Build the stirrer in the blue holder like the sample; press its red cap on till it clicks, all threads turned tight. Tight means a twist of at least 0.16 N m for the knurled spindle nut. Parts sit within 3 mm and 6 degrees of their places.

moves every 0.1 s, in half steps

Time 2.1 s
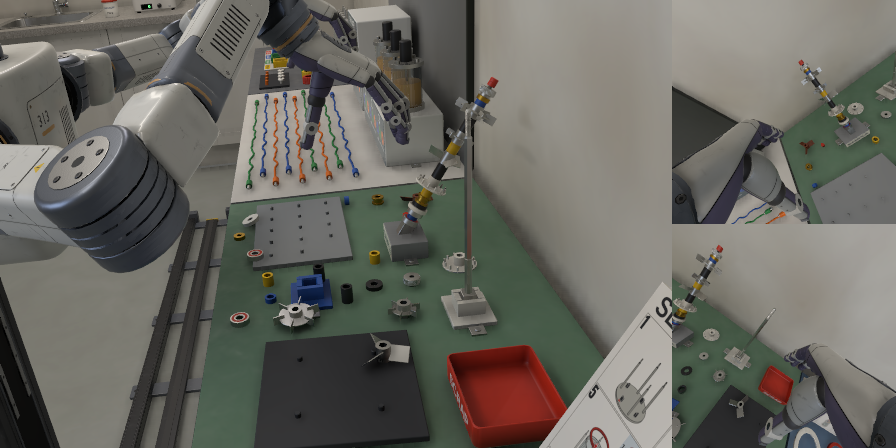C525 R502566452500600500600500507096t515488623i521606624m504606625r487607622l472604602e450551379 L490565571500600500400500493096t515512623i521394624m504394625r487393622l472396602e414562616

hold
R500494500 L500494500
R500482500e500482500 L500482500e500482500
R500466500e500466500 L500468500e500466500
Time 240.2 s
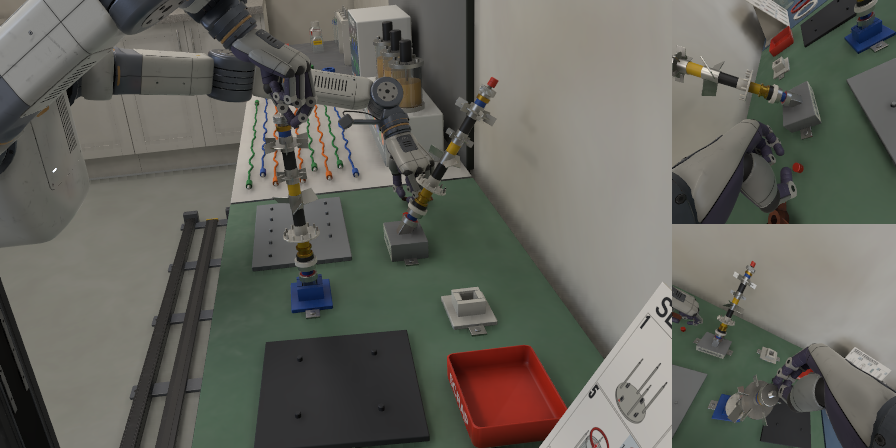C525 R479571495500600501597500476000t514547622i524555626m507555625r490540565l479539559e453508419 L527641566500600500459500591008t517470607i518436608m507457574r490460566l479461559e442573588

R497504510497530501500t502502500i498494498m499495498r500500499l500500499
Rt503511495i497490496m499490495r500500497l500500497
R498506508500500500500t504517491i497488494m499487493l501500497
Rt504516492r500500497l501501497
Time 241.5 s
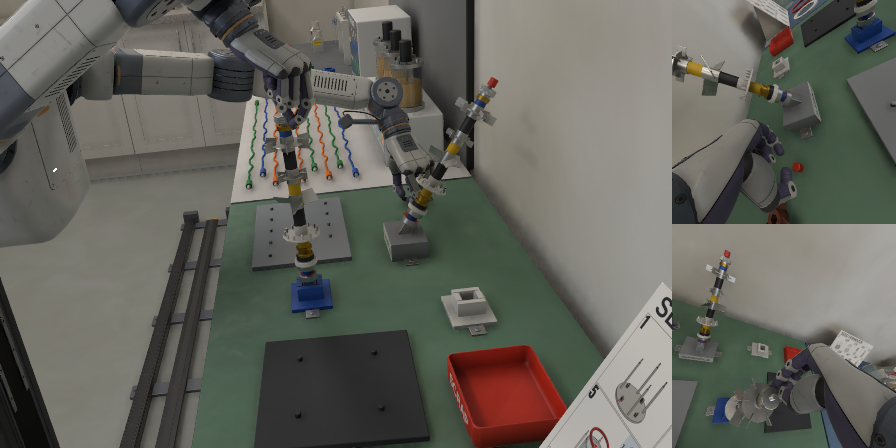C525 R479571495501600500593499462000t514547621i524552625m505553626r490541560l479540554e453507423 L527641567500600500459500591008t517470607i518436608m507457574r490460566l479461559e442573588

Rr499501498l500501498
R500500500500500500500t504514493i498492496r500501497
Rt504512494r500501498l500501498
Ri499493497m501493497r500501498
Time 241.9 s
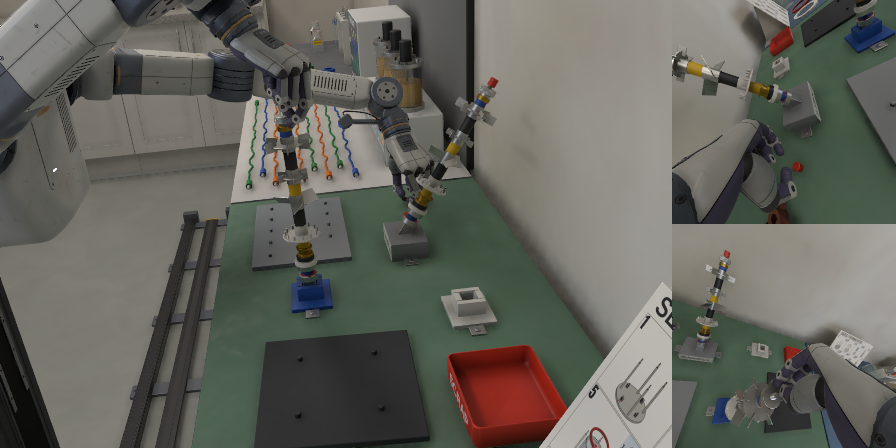C525 R479571495501600501593499462000t514550619i524550624m503551624r490543557l478541552e453507422 L527641567500600500459500591008t517470607i518436608m507457574r490460566l479461559e442573588

hold
Rt503510494
Rt502505496i498496499m502498498r500500501l500500501
Rt500488502i500508502m502510502r500498504l501499504
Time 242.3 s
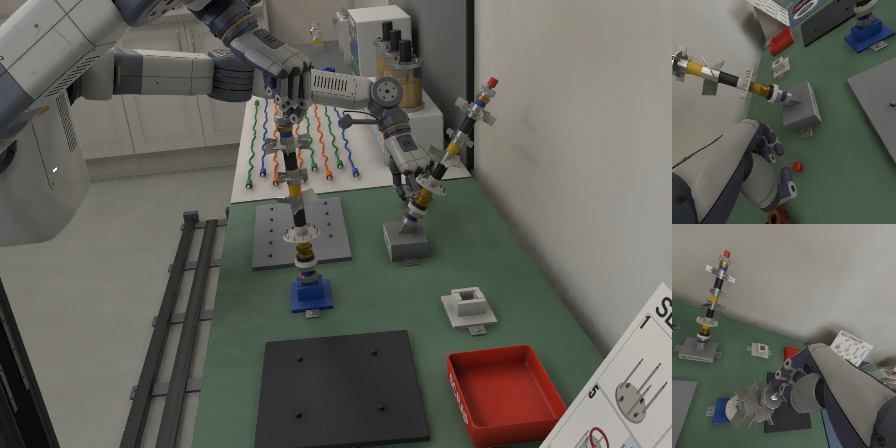C525 R479571495501600501593499462000t515552618i525550624m503548623r490543556l478542551e453507422 L527641567500600500459500591008t517470607i518436608m507457574r490460566l479461559e442573588

Rt499471504i502519502m501521503r500498507l501498506
R499500502t499466505i501524503m500521503r500498508l501498506
Rt499466506i500516501m501518502l500499504
Rt500468506i498507500r500499503l500499503
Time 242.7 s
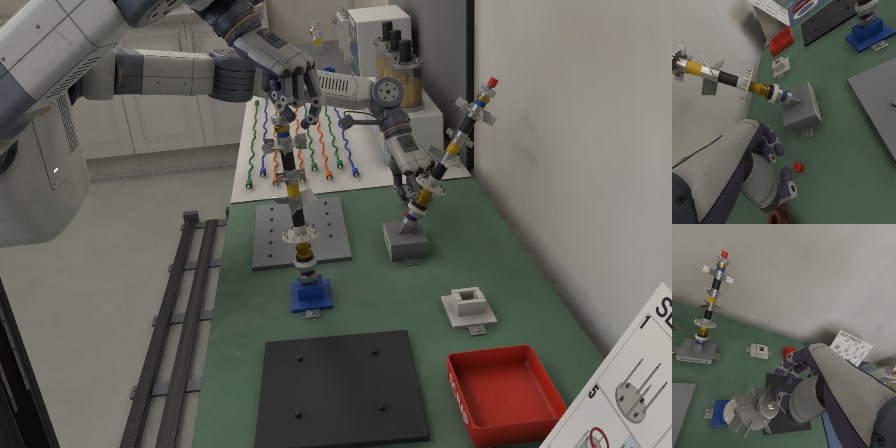C525 R481570494501600501592499462018t515539618i526573627m504570626r490540565l479539558e453507422 L528642566500600500459500591008t517470607i518436608m507457574r490460566l479461559e442573588

Rt500468506i498500499m502504500
Rt501467505i499500499r500500501
Rt501467504m501499499
Rt502468504
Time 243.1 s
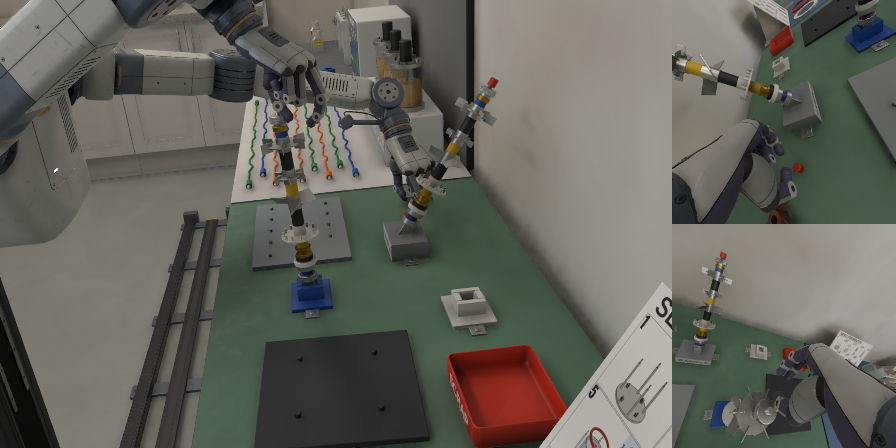C525 R481570494502600501592499461026t515533621i525573626m506573626r490540566l478539560e453507422 L528642566500600500459499591008t517470607i518436608m507457574r490460566l479461559e442573588

R481508513
R477510518497496503500t502469503i499499499
R476512522t502468503
R476512522t503466503
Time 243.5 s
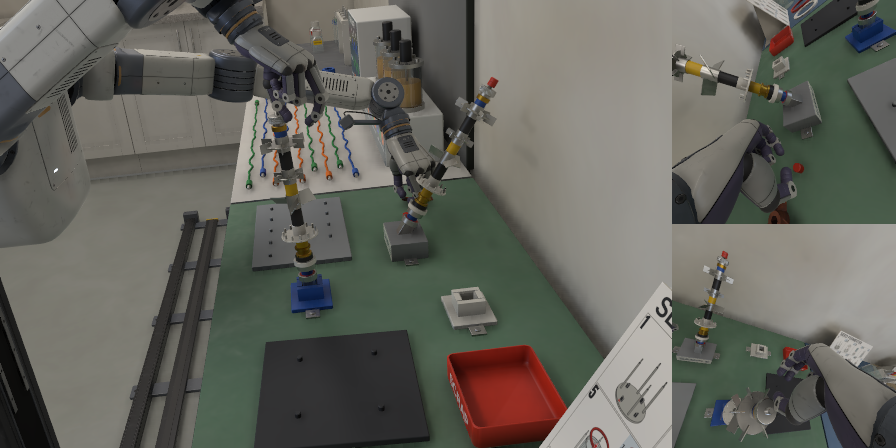C525 R481570495501600500592500462024t515533621i524572625m506573625r490540566l478539560e453507423 L528642566500600501459499591008t517470607i518436608m507457574r490460566l479461559e442573588

R477512520t504464503
R477512518t505461502
Rt505459502
Rt506458501
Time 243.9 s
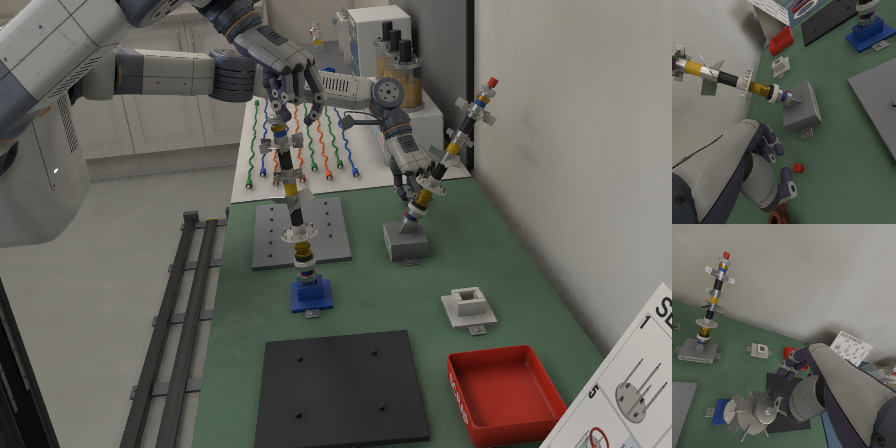C525 R480569495501600500592500462024t514533622i524572625m506573625r490540566l478539560e453507423 L528642566500600501459499591008t517470607i518436608m507457574r490460566l479461559e442573588

Rt506456500
Rt507455500
Rt507456500
R481512513
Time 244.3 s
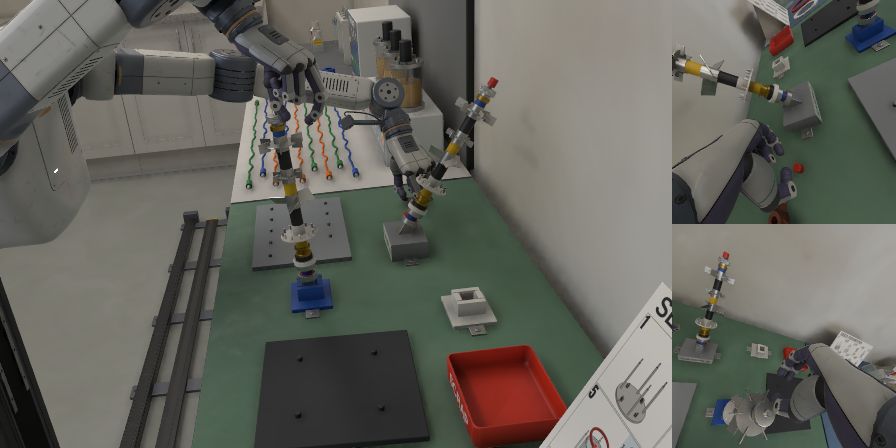C525 R481569495500600500592500462027t515530623i524572625m506573625r490540566l478539560e453507423 L528642566500600501459499591008t517470607i518436608m507457574r490460566l479461559e442573588

R486510510t509458499
R489508509t508460499
R491506508t508462498
R493504508t507465498
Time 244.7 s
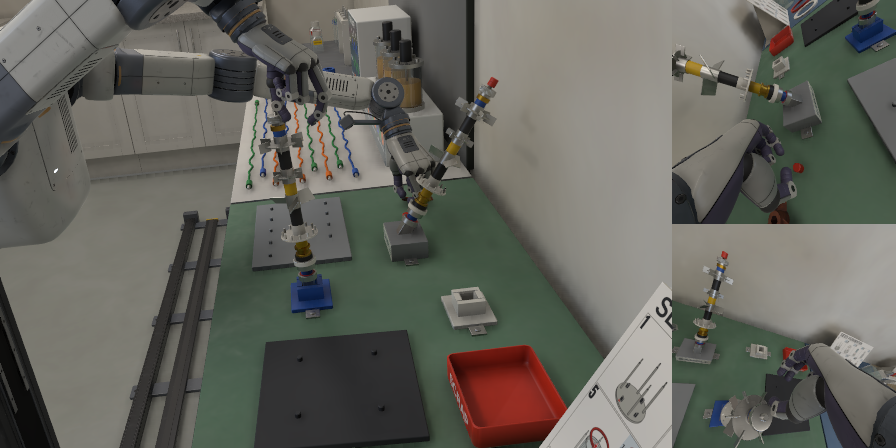C525 R482569494500600500593500462034t518524624i524572625m506573625r490540566l478539560e453508422 L528642566500600500459499591008t517470607i518436608m507457574r490460566l479461559e442573588

R494502506t507468498
R494498506t505472498
R496496507t504476499
R496492507t502479499
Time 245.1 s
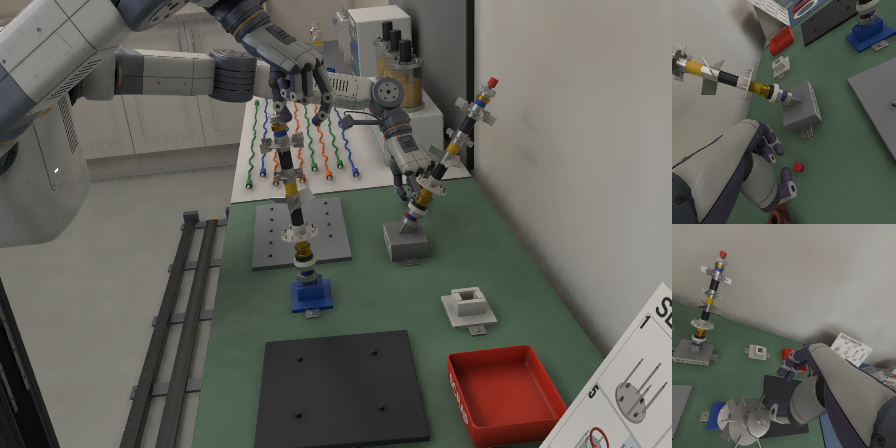C525 R484569493500600499593500463038t518519624i524572625m506573625r490540566l478539560e453508421 L528642566500600500459499591008t517470607i518436608m507457574r490460566l479461559e442573588

R496488505t502482499
R497482503t502484499
R497478501t501486499
R497476501t500489499
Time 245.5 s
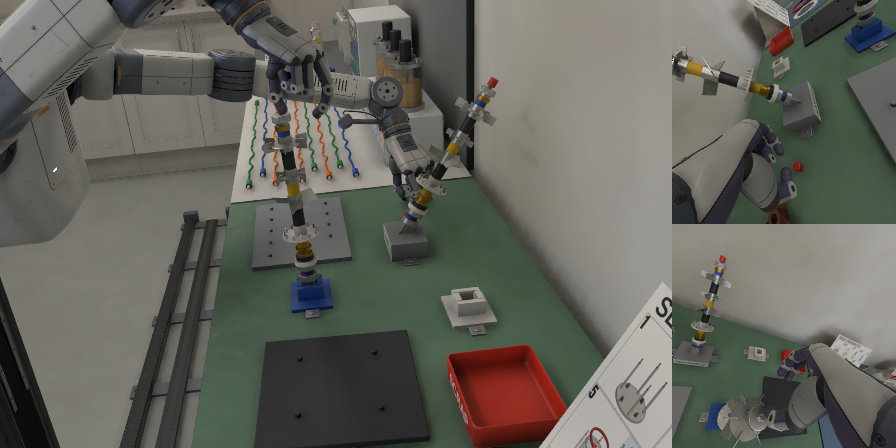C525 R484566493500600499593500463047t517511623i524572625m506573625r490540566l478539560e453507421 L527641567500600500459500591008t517470607i518436608m507457574r490460566l479461559e442573588

R500480500t500500501
R501486503t500505500
Rt498511501
Rt498511500
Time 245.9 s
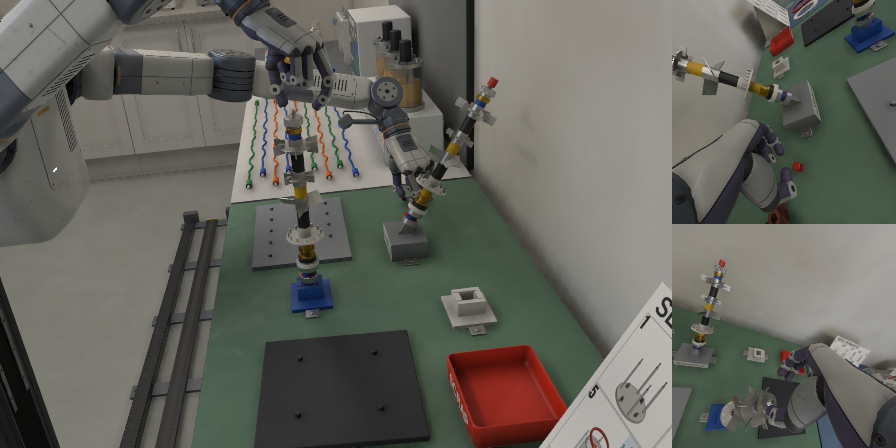C525 R484563493500600500593500463042t516515624i524572625m506573625r490540566l478539560e452506420 L527641567500600500459500591008t517470607i518436608m507457574r490460566l479461559e442573588

hold
hold
R497502501499494502500
R495502503499488502500
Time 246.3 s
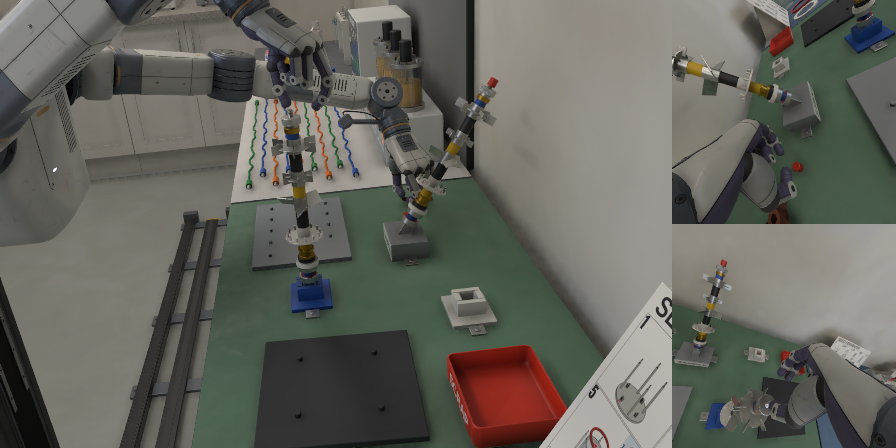C525 R484564494499600499594500465037t515521624i524572625m506573625r490540566l478539560e452506420 L527641567500600500459500591008t517470607i518436608m507457574r490460566l479461559e442573588

R492500504500482500500
R489500503500476500500
R486500504500468500500e495500475
R483500507500464500500
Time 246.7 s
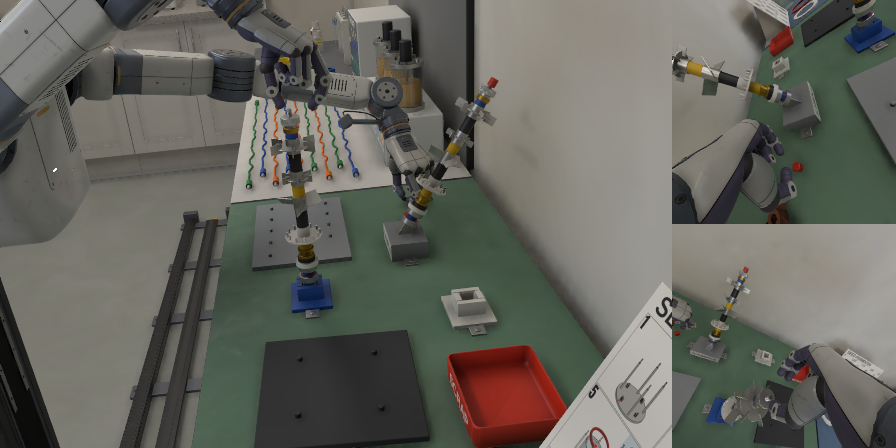C525 R481564494500600499598500483037t515521624i524572625m506573625r490540566l478539560e452507417 L527641567500600500459500591008t517470607i518436608m507457574r490460566l479461559e442573588

R482498509500462500500
R485500508502464501500t500499500i500501500m500501500
R487504506502466501500
R490506505502470501500
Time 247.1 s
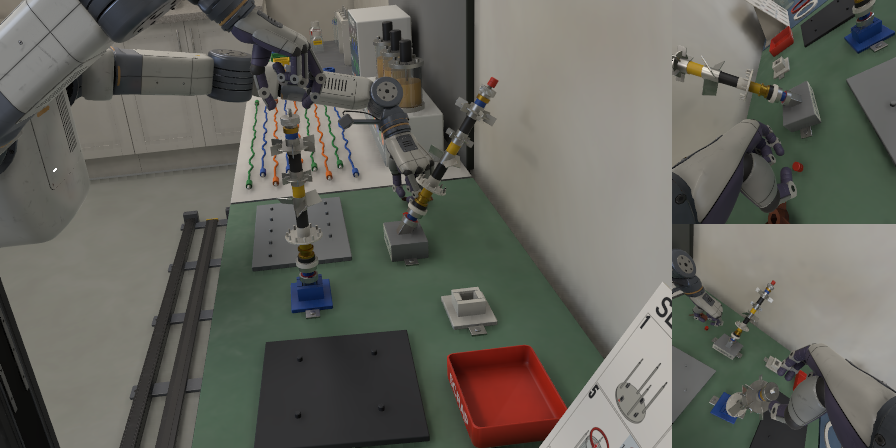C525 R478564496499600500600501507038t515520624i524573625m506573625r490540566l478539560e452509411 L527641567500600500459500591008t517470607i518436608m507457574r490460566l479461559e442573588

R492510504500470500500
R496514501500468500500
R498518499500464500500
R500518500500462500500e502522467
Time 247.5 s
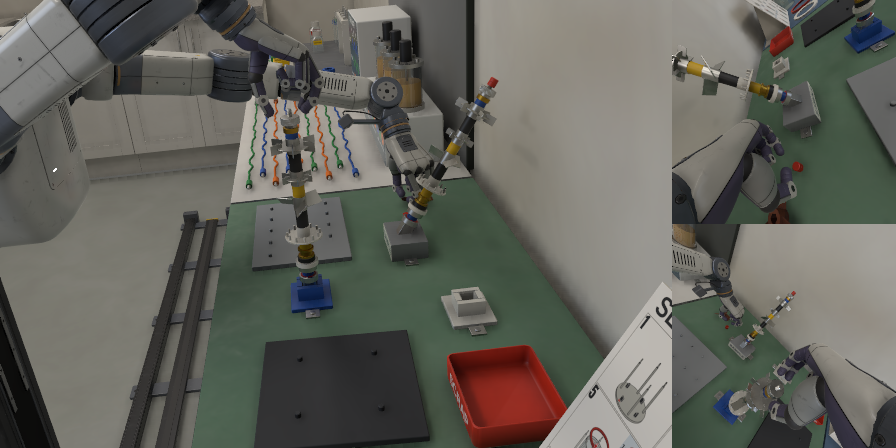C525 R478567496500600499595501530038t515520624i524573625m506574625r490540566l478539560e453513406 L527641567500600500459500591008t517470607i518436608m507457574r490460566l479461559e442573588

R500518500500464500500
R500516500502466501500
R500514500502472501500
R500512500500476500500
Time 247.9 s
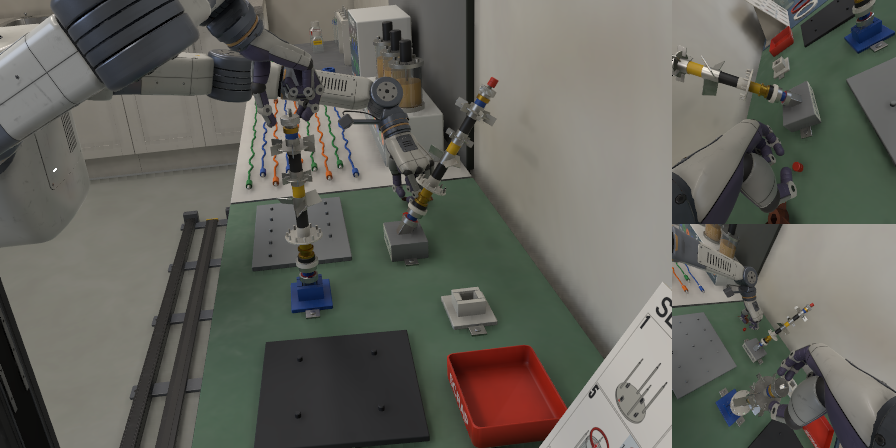C525 R478570496500600500587501550038t515520624i524573625m506574625r490540566l478539560e454518400 L527641567500600500459500591008t517470607i518436608m507457574r490460566l479461559e442573588

R500508500500482500500
R500506500500488500500
R500504500500494500500
hold
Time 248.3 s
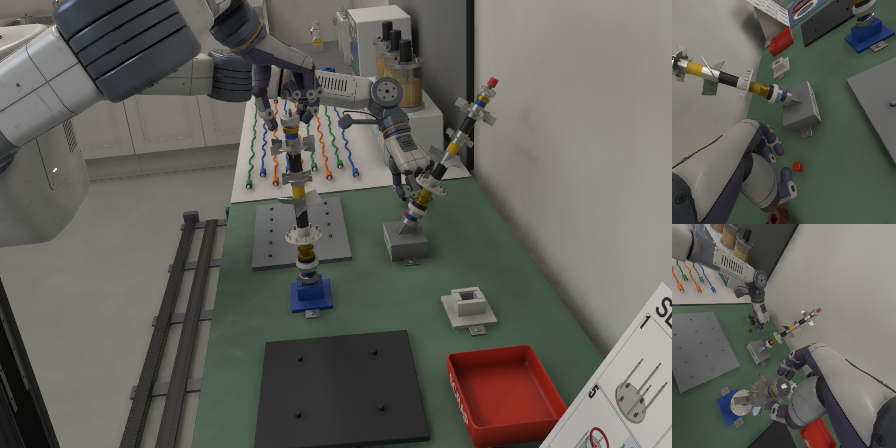C525 R478571496500600499583501556038t515520624i524573625m506574625r490540566l478539560e454520399 L527641567500600500459500591008t517470607i518436608m507457574r490460566l479461559e442573588

hold
Rt500504500i500496500m500495500
hold
Ri500496500m500495500
Rt500503500i500496500m500495500
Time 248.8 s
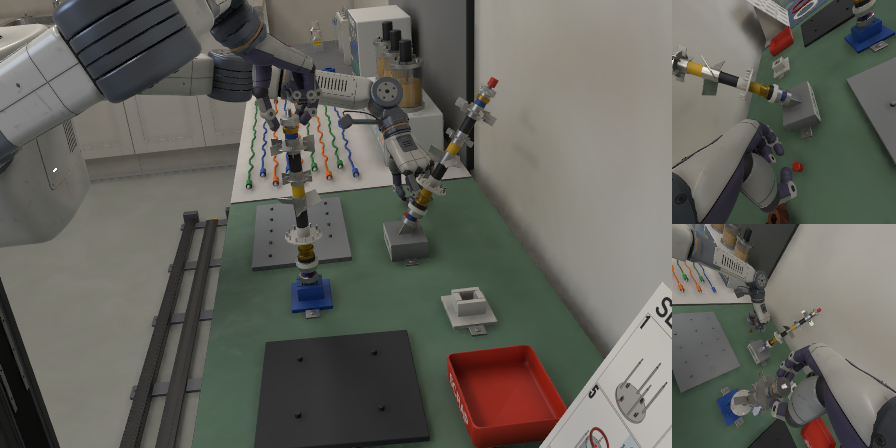C525 R478571496500600499583501556031t515523624i524569625m506569625r490540566l478539560e454520399 L527641567500600500459500591008t517470607i518436608m507457574r490460566l479461559e442573588

Rt500503500i500496500m500495500
Ri500496500m500495500
Rt500503500i500496500
Ri500499500m500498499
Rt501512497i499496498m500494497r500500498l501501498
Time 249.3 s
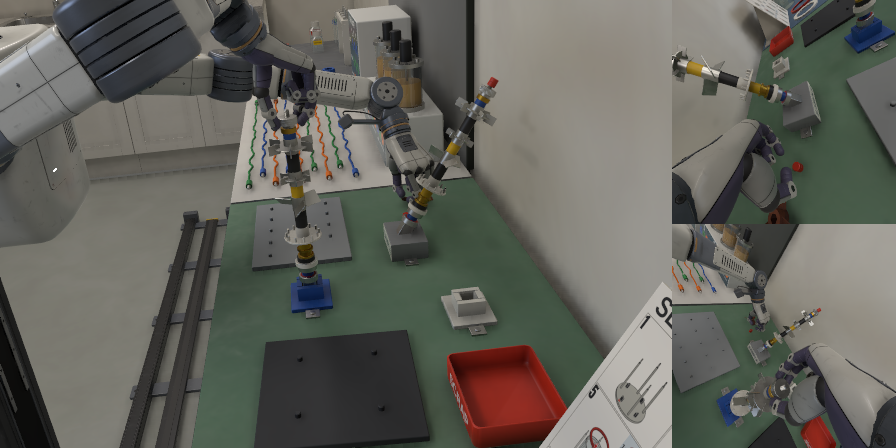C525 R478571496500600499583501556025t516526624i524565625m507565625r490540566l479539559e454520399 L527641567500600500459500591008t517470607i518436608m507457574r490460566l479461559e442573588

Rt501521494i499492497m499490496r500500497
Rt502523493i498489497m499489496l501500497
Rm499488495r500500497l501500497
Rt502522493i498488497r500500497
Rr500500497l500500498
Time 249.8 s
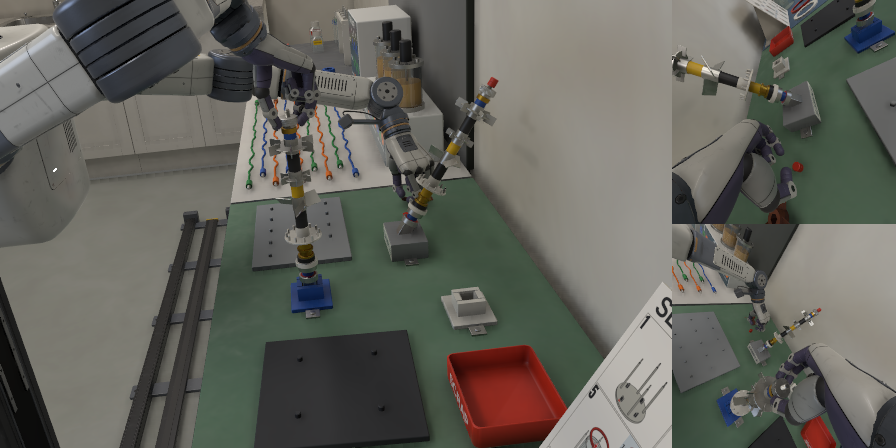C525 R478571496500600499583501556022t516527624i523565625m506564625r490540561l479539555e454520399 L527641567500600500459500591008t517470607i518436608m507457574r490460566l479461559e442573588

Rr500500497l500500498
hold
R500498500500502500500r500501497l500501498
R500498500500506500500t501515496i499492498m500492497l500501498
R499498502500512500500
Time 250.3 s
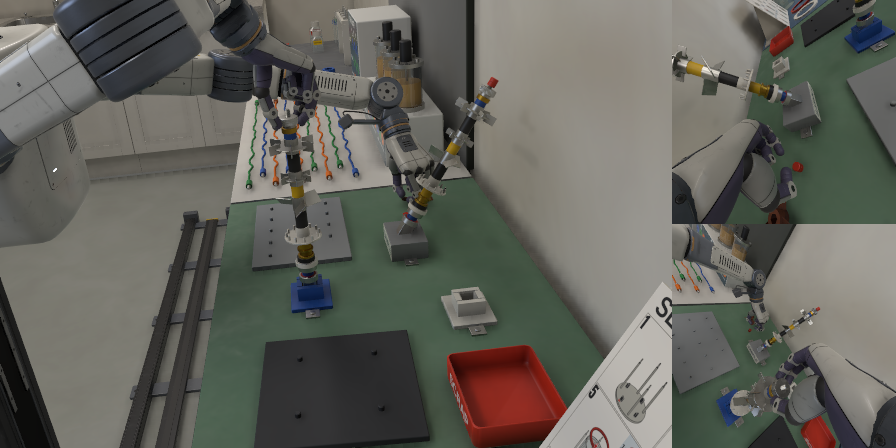C525 R478571496500600499584501554023t515527624i523565625m506564625r490541558l479540552e454520399 L527641567500600500459500591008t517470607i518436608m507457574r490460566l479461559e442573588

R499498502500520500500r500501498l500501499
R499498502500524500500l500501499
R500498500500524500500
R500498500500524500500t503518495m500490497r499502499
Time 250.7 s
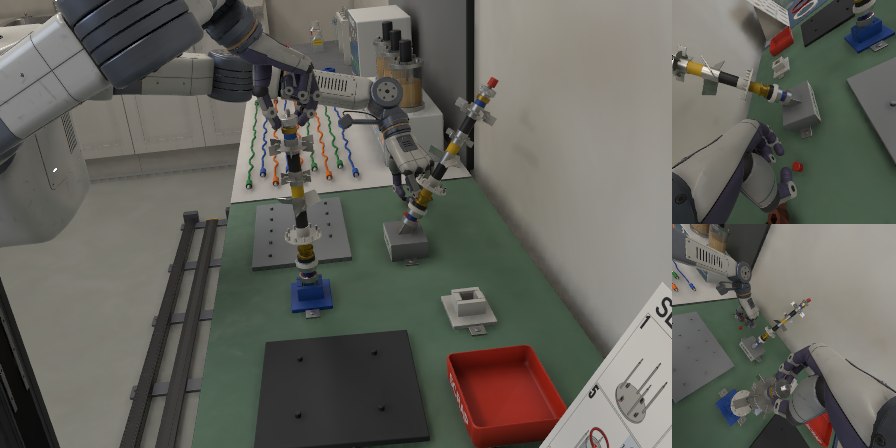C525 R478571497499600500591501541023t513527624i523564625m506565625r490542556l478541551e454518402 L527641567500600500459500591008t517470607i518436608m507457574r490460566l479461559e442573588

R498498499500524500500t505521494i499491497m500489496e498480520
R498498499500524500500t506523493i499490497m499487495
R498498499500526500500
R500498500500524500500t508522493
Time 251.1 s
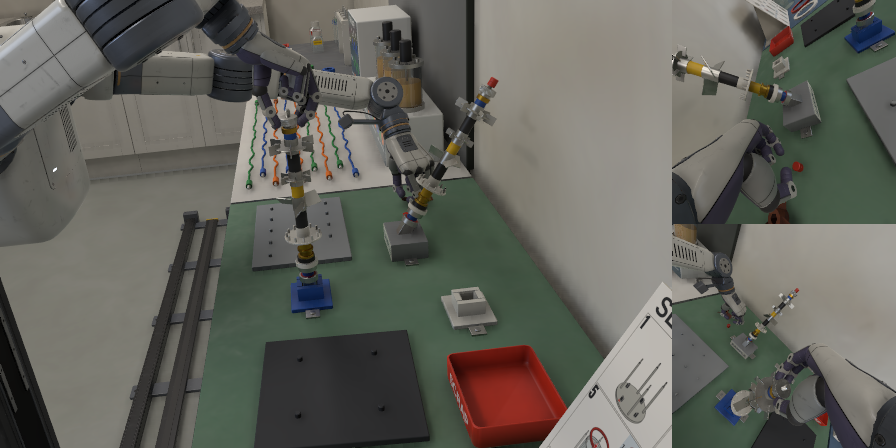C525 R478571497500600500597500525021t510528624i524563625m506565626r490543556l478541551e454515406 L527641567500600500459500591008t517470607i518436608m507457574r490460566l479461559e442573588

R500498500498518499500
R500498500498512499500t510522493
hold
R498498499
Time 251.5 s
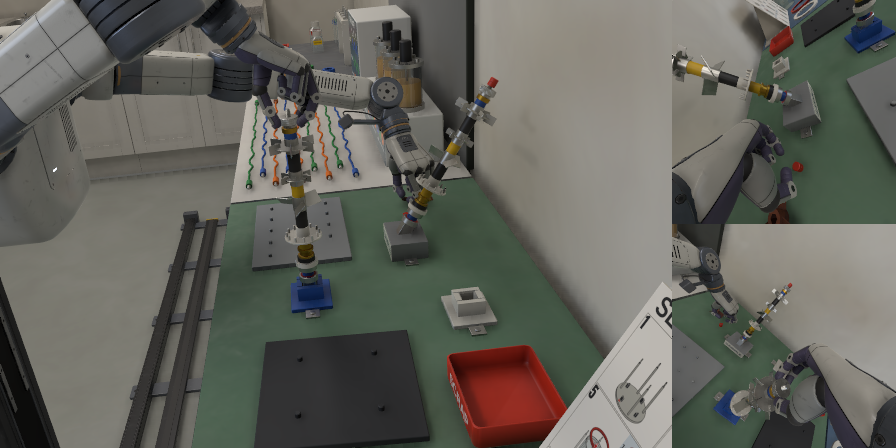C525 R478571497500600499598500518021t511528624i525563625m505565626r490543556l478541551e454514409 L527641567500600500459500591008t517470607i518436608m507457574r490460566l479461559e442573588

Rt511522493
hold
Rt512522492i497490496m500487494
hold
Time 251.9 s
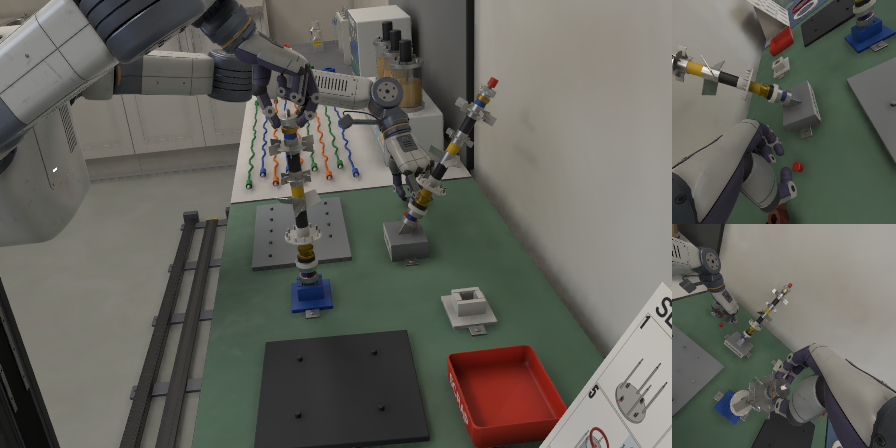C525 R478571497500600499598500518021t513528624i525564625m505564625r490543556l478541551e454514409 L527641567500600500459500591008t517470607i518436608m507457574r490460566l479461559e442573588

hold
hold
R497496501
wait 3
Rt505511497i498494498m500494497
Rt499500500i500499500m500499500
